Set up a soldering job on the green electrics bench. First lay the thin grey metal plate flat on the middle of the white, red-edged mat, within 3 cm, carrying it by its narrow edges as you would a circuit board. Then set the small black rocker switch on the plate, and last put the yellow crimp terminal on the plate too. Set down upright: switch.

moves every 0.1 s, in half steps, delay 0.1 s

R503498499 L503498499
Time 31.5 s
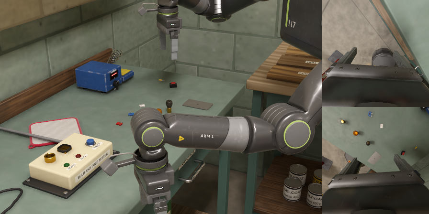C525 R507615616500600500470500595110e556587664 L496651443500600500470500595110e567605458

R507504499498496504500
R513514500498492508500
R522528501497486512500 L504498500
R528540502494478517500
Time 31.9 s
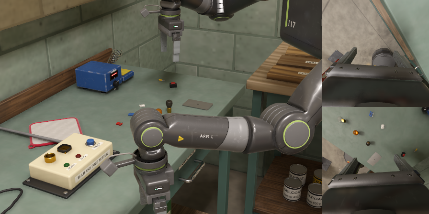C525 R508618616497600499466500594110e558586666 L496651442500600500470500595110e567604458

R531548504491474520500
R533550504488474521500
R534550503488474521500
R532550502489474519500
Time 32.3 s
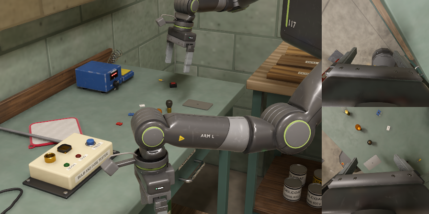C525 R514628617485598491450500587110e573580674 L496651443500600500470500595110e567605458

R532550502487474518500
R532550502485474517500
R532550502485472517500
R532550502484474517500
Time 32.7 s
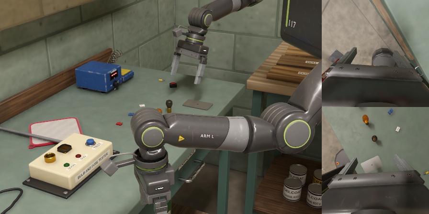C525 R521640617474594477434500575110e588576679 L496651442500600500470500595110e567604458

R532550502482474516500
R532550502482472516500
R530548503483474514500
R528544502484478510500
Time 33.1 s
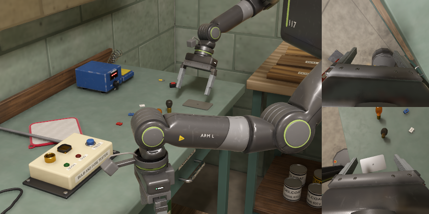C525 R528651618470586459420500559110e602579678 L496651443500600500470500595110e567604458

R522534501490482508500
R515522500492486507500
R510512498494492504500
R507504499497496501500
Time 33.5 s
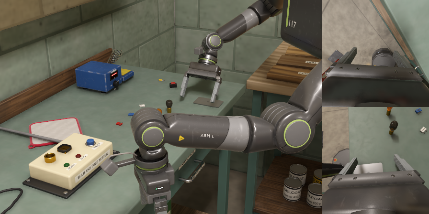C525 R532660619471579446412500547110e609584675 L496651443500600500470500595110e567604458

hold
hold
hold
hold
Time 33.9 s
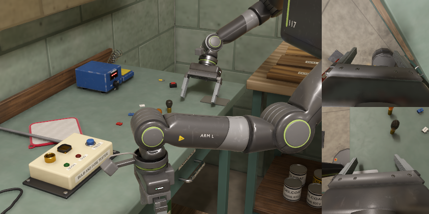C525 R533660619472579445411500546110e609585674 L496651443500600500470500595110e567604458

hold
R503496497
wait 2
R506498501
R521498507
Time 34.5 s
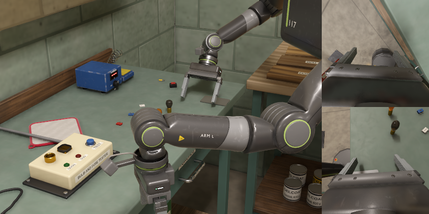C525 R533660619472579445411500546110e609585674 L496651443500600500470500595110e567604458

R537498515500498500500
R554498521
R563498525500498500500
R558498522
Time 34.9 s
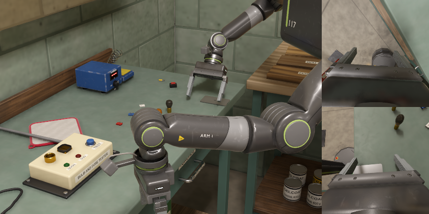C525 R540660622472579445411500546110e613578677 L496651443500600500470500595110e567604458

R543500516500498500500
R524500509
R511498505
R506498501
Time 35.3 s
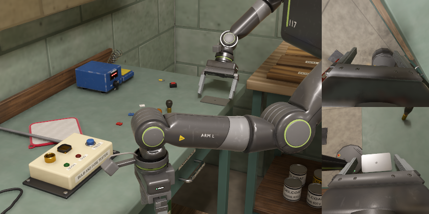C525 R549660626473579445410500544110e617571678 L496650443500600500470500595110e567604458

hold
hold
hold
R501510498500498500500
R496520498
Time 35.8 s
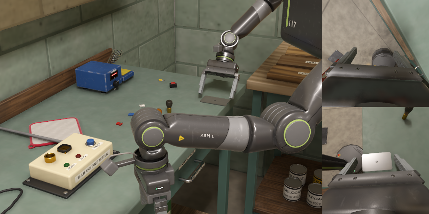C525 R550660626473579445410500544110e617571678 L496651443500600500470500595110e567604458

R496518498
R501514498
hold
R503502499
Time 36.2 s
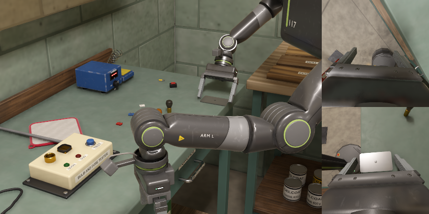C525 R549664626473579444410500544110e619577676 L496651443500600500470500595110e567604458

R503502499500500500500
R503502499500500500477
hold
hold
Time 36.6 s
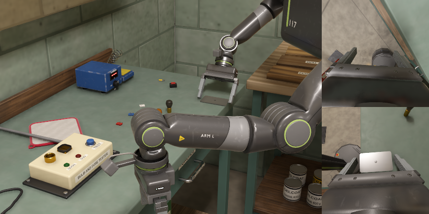C525 R549664626472579445410499544110e619577676 L496651442500600500470500595110e567604458

R503500499
hold
hold
hold
hold
